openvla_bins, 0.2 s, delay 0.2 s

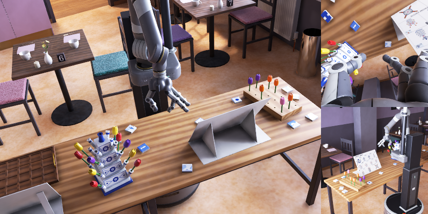R 9 5 1606, 7 87 49, 98 4 -21, 46, tips 0 -36 175, 30 123 158, 0 34 178, -30 124 157. Base. Camera 1296, -10 -79 -60

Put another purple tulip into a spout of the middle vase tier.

158 113 149 127 127 127 78 128 128 128 128 128 128 128 128 128 128 128 128 128 128 128
